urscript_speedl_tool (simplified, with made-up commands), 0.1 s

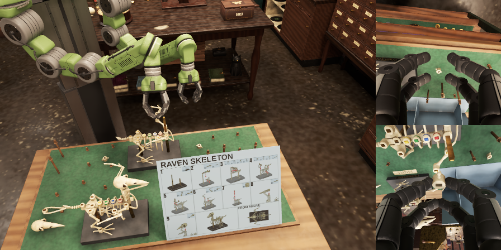R -147 687 794, 1 91 -42, 100 0 3, 14, tips 19 -14 147, 18 16 147, -18 6 145, -18 -6 145. L -20 797 1025, 4 98 -20, 98 0 19, 24, tips 18 20 147, 18 -20 146, -18 -19 146, -18 19 146. Base. Camera 979, -3 69 73, 100 4 0

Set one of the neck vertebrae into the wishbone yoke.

right: speedl(in_tool([0.035, 0.059, -0.030, -0.09, -0.04, -0.26]), a=5)
right: rq_move(255)
right: set_thumb([0.000, 0.000, 0.000])
right: set_index([0.010, -0.008, -0.009])
right: set_middle([0.000, 0.000, 0.000])
right: set_ring([0.000, 0.000, 0.000])
left: speedl(in_tool([0.000, 0.000, 0.000, 0.00, 0.00, 0.00]), a=5)
left: rq_move(207)
left: set_thumb([0.000, 0.000, 0.000])
left: set_index([0.000, 0.000, 0.000])
left: set_middle([0.000, 0.000, 0.000])
left: set_ring([0.000, 0.000, 0.000])
set_base([0.000, 0.000, 0.00])
